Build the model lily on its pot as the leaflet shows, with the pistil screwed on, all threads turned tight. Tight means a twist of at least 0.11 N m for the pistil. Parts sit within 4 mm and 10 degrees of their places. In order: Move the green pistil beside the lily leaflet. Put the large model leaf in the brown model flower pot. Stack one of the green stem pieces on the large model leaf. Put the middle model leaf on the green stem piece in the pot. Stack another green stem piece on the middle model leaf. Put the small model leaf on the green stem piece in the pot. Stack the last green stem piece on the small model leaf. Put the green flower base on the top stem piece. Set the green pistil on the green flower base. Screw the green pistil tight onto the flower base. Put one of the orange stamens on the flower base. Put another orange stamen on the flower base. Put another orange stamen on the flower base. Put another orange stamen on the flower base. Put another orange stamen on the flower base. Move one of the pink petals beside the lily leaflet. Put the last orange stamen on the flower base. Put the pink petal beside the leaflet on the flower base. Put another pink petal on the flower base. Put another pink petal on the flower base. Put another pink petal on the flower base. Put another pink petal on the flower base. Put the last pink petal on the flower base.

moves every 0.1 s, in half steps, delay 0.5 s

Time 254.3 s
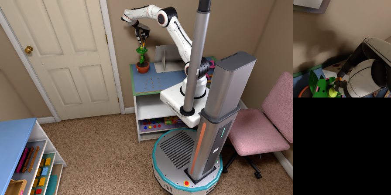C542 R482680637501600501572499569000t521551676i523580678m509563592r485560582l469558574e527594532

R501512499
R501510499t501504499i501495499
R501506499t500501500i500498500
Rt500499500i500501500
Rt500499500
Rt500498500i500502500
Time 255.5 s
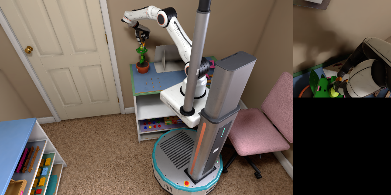C542 R481683637501600501572499569002t522549676i523582679m509563592r485560582l469558574e526595532

R501476499r501500500l499500500
R508458497500502500500t500498500i499504500m500500502r501499502l500499502
R539454484500512500500i499505500m500501505r500500505l500499502
R575462471500524500500m500501506r500499505l502497505
R597480461500530500500m499501506r499500505l502497505
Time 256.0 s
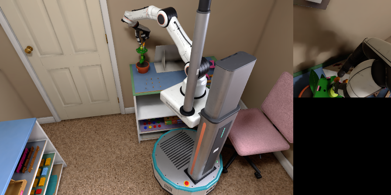C542 R482683637501600501572499569005t522546676i523583678m509563592r485560582l469558574e526595532

R603500458497532500500m499500503r499500504l502498504
R604514459497532500500m499500503r500500503l500500503
R606518458499532499500m500500503r500500503l500500502
R607520456497534497500l500500502
R603522458497534497500m500500502r500499502l501500502
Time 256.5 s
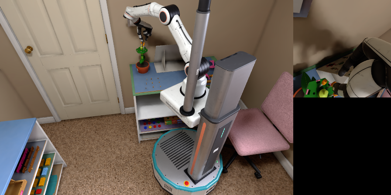C542 R489674634501600501578498562010t522545677i522588678m510564597r486559586l469557577e531589529

R606526458497536497500m500499502
R606526458497536497500r500499502l500501502
R607526456497538497500m500499502l500501501
R604528457499538499500r500499501
R603530458499538499500
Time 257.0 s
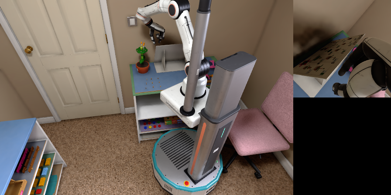C542 R517677623500600501593500536010t522545676i522589679m509564602r486559591l470555582e543580523

R603530458497538497500
R600530458497538497500
R604534457499540499500
R603534458499538499500
R603534458499538499500
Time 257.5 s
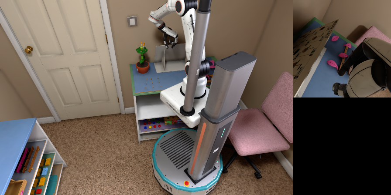C542 R548685611500600500600500500009t522545676i522589679m509562605r486557594l470555585e554575520

R600534458499536499500
R600536458499536499500
R599536460499536499500
R599538460499534499500
R596538460500534497500
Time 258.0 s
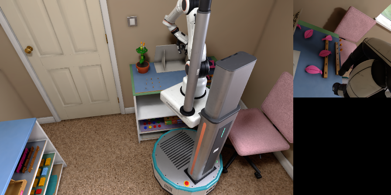C542 R575694600499600499593500465009t522545676i522589679m509562605r486557594l470555585e562574521

R596540460500532497500
R596542460499532499500
R594542461499530499500
R590546463500528497500
R583548465500526497500
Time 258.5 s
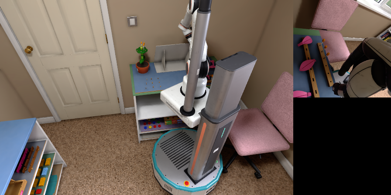C542 R602704589498600499577501436009t522545676i522589679m509562605r486557594l470555585e572576526

R558542474500520497500
R537536483500516497500
R514518494
hold
hold
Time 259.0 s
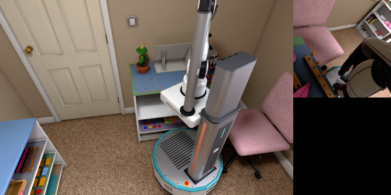C542 R626716580498600499557500418009t522545676i522589679m509562605r486557594l470555585e583581531

R499498499500500500500
hold
hold
hold
hold
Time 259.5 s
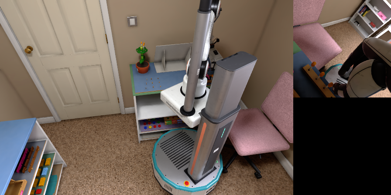C542 R635723576499600499547500412009t522545676i522589679m509562605r486557594l470555585e590585535

R499498499
R496498499
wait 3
R499522499501500499500
R497542497
R497548497503500500500
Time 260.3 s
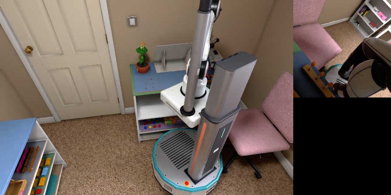C542 R635723576499600499547500411009t522545676i522589679m509562605r486557594l470555585e590585535

R500538497
R500530497
R499522499
R499510499
hold
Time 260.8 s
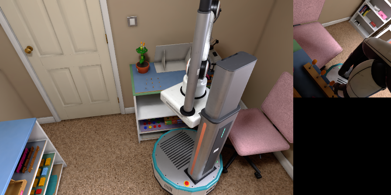C542 R634728576499600499546500411009t522545676i522589679m509562605r486557594l470555585e590588537

hold
Rt499502500i500496500
Rt499504500i500494500
Rt500504500i501493500
Rt500504500i501493499
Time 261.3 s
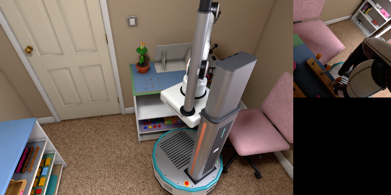C542 R634736576499600500546501411009t522545676i522589679m509562605r486557594l470555585e592591541

Rt500504500i501493500
Rt500504500i500494500
Rt500502499i500497499
Rt501506498i501495497m500500496r500500496l501501497
Rl501501496
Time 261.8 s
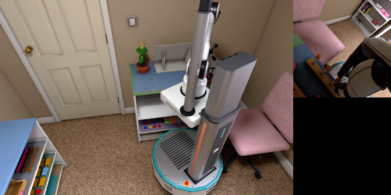C542 R634736576499600500546501411001t521549676i523581678m509562605r486557594l470555585e592591541

R500492500t501508498i501493498m500500495r500500496
R500484500m500500496r500500496l501501496
R499480499i501492498m500500496r500500496
R500480497m500500496r500501496l500501497
R499472499m500500496r500501496l500501497
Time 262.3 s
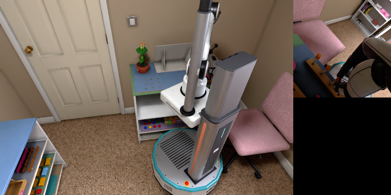C542 R634736576499600500546501411000t521550676i523579678m509562602r486557591l470556582e592591541

R499466499m500500496l500501497
R499478499m500500496r500501497l500501497
hold
Rr499502498
hold
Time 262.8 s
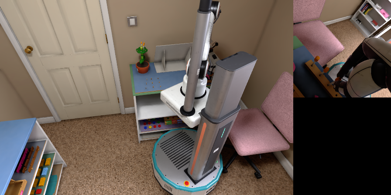C542 R635731576499600501546501411000t521550676i523579678m509563596r486558585l470558577e591588538

R500492497500498500500
R498460487500492500500
R497424476500484500500
R493402472501478499500
R484400472499476499500
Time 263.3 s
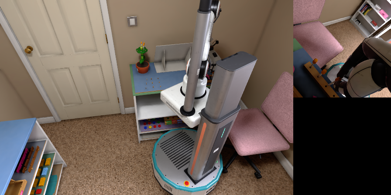C542 R634728576499600500546501411000t521550676i523579678m509563592r486560581l469559574e590587537

R475396477499472499500
R466398480499470499500
R455400484497468500500
R448404488497466500500
R440408495500464500500
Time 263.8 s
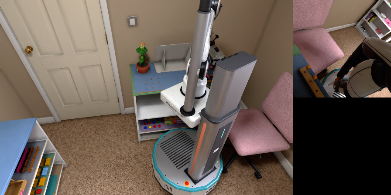C542 R634711572499600501558501418000t521550676i523579678m509563592r486560581l469559574e586578525

R432416501499464501500
R422420505497462500500
R418430510499462501500
R414434514499460501500
R412440517499460501500
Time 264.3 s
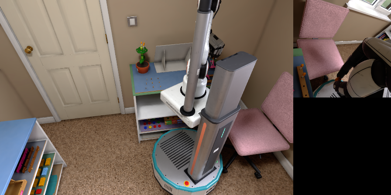C542 R623684568500600501580501440000t521550676i523579678m509563592r485560581l469559574e574567499

R406448520500458503500
R402454525500458503500
R402460528500458503500
R400462531500456503500
R401468532499456504500
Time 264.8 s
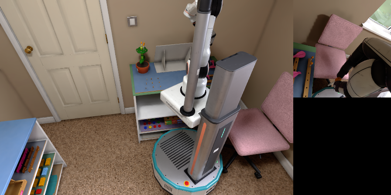C542 R599662571501600500597499476000t521550676i523579678m509563592r485560581l469559574e570565475

R397472536499456504500
R397480536500456503500
R399482538502456504500
R399486540502456504500
R399490543502456504500
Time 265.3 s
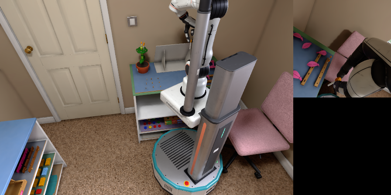C542 R575652577501600500599499512000t521550676i523579678m509563592r485560581l469559574e573565471

R397496545500456506500
R397498545500458506500
R399502546502458504500
R399504549503458503500
R403510550502460504500
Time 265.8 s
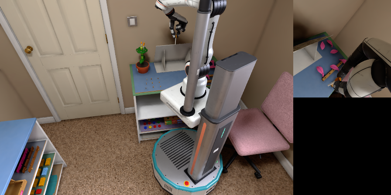C542 R544647588501600499584499554000t521550676i523579678m509563592r485560581l469559574e571565478

R405514551503460506500
R406520553503460506500
R408522554502462504500
R409528558502462504500
R415536561503464506500
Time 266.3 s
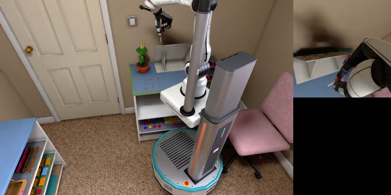C542 R519647599501600498560500580000t521550676i523579678m509563592r485560581l469559574e565565487

R421544563503464506500
R430548563503466506500
R438556565503468506500
R451562563503472506500
R469558553504478504500
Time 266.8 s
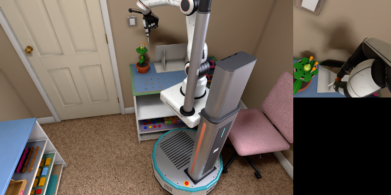C542 R494654614501600498528502596000t521550676i523579678m509563592r485560581l469559574e554568501

R484546542504484504500
R495524523
hold
hold
hold
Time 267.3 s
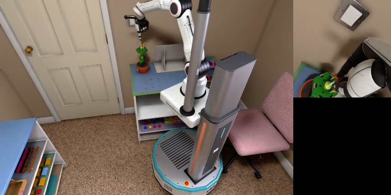C542 R476671632501600497497503600000t521550676i523579678m509563592r485560581l469559574e542578519

R500500500501500501500
hold
R501502499501500501500
R501510496
R500514494501500501500
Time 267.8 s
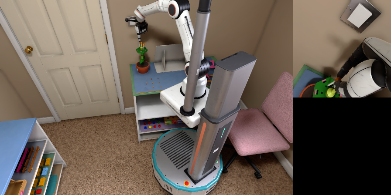C542 R476674635499600499494501600000t521550676i523579678m509563592r485560581l469559574e541579522

R501512496
R503510500
R506516505
R506518505
hold
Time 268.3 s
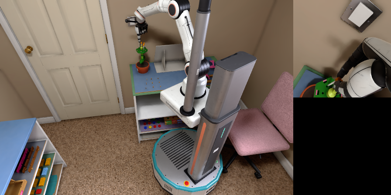C542 R475677635498600500494500600000t521550676i523579678m509563592r485560581l469559574e541579521

R503500500
hold
hold
hold
hold
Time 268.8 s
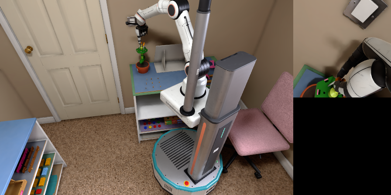C542 R476680636498600500494500600000t521550676i523579678m509563592r485560581l469559574e541580523

R504498498
hold
R504498498
hold
hold
hold
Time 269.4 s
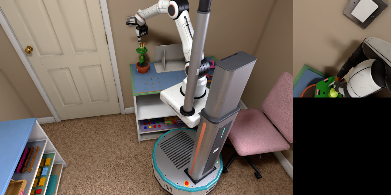C542 R476680636498600500494500600000t521550676i523579678m509563592r485560581l469559574e541580523

R501504499
R501510496
R501512496
R501510499t501505499i501494498
Rt500502500i500498500
R501500499t500499500i500501500
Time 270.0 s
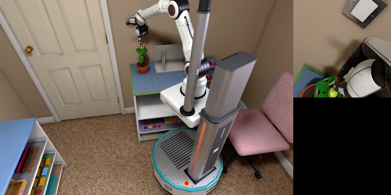C542 R476681636498600500494500600000t521550676i523579678m509563592r485560581l469559574e541580523

Rt500499500i500502500
Rt500498500i500502500
Rt500498500i499503500
Rt500497500i499504500
Rt500498500i499505500m500500503r500499502l501498503
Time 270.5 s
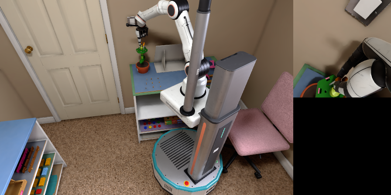C542 R476683635498600500494500600000t521549677i523579679m509563592r485560581l469559574e541581523

Rt501501500l501497504
Rm500499510r500498509l500499503
R501494499l501497504
R501476499m500500507r500499506l501498504
R508458497t500498500i500501500m500500503r500500503l501498504
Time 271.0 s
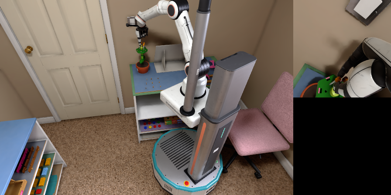C542 R476683635498600500494500600006t521546677i522583678m509563593r486559582l469558574e541581523

R542454487500512500500t500497500i500502500m499500503r500500503
R578462473500526500500l501500502
R599480465500532500500m500500501l500501502
R604500462499530499500
R607514462497532497500l500501501
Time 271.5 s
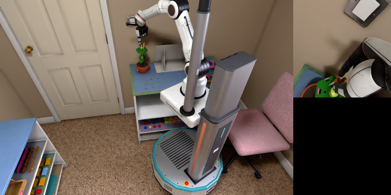C542 R476679635498600500494500600005t521547677i522586679m509562603r486557591l470554581e542579522

R609516463497534497500
R607518462499534499500
R610522462500534497500
R607524462498534496500
R607526462497538497500
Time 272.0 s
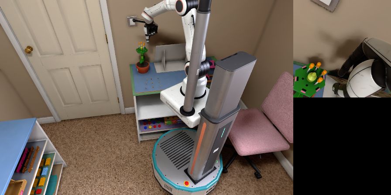C542 R498674628498600501517500598008t521545677i522587679m509562605r486557594l469555584e550573513

R604526462497538497500
R606526461497538497500
R606528464497538497500
R606528464498538496500
R606530464498538496500
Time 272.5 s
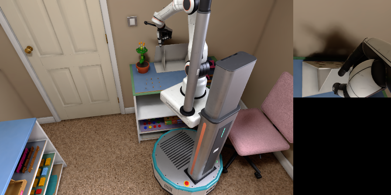C542 R530680617498600501551500586009t521545677i522587679m509562605r486557594l470555584e559568502

R603530464497538497500
R603532464497540497500
R604534462498540496500
R603534464498538496500
R606534461499538499500
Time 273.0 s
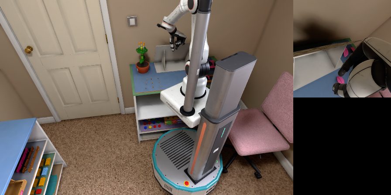C542 R559688608498600501578501563009t521545677i522587679m509562605r486557594l470555584e564567499

R603534464499538499500
R601536462498538496500
R599536465498536496500
R600536464498536496500
R603538464500534497500
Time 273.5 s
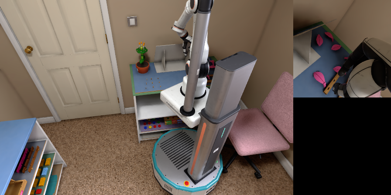C542 R587697598498600500595502532009t521545677i522587679m509562605r486557594l470555584e567567502

R602540465500534497500
R599542465498532496500
R599544465498532496500
R595546467500530497500
R586548467500528497500
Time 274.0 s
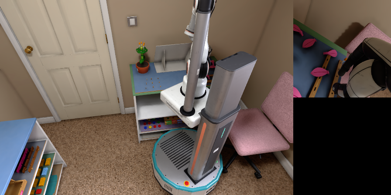C542 R614707589498600499600502498009t521545677i522587679m509562605r486557594l470555584e573569510

R565544475500524497500
R537534485500516497500
R515520492498508496500
hold
R500500500
